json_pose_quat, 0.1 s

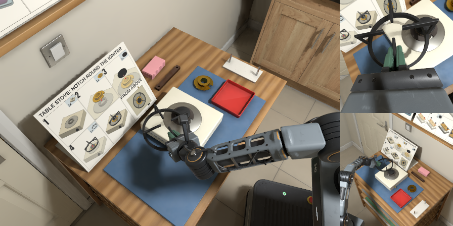R 709 30 1019, 57 -61 -55, -73 -69 1, 6. Camera 609 446 1825, 14 -53 -84, -97 -26 0
{"arm": {"position": [0.709, 0.030, 1.019], "rotation": [0.190, 0.809, -0.347, 0.435], "gripper": 0.006}}

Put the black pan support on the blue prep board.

{"arm": {"position": [0.720, 0.069, 1.019], "rotation": [0.156, 0.830, -0.283, 0.454], "gripper": 0.000}}
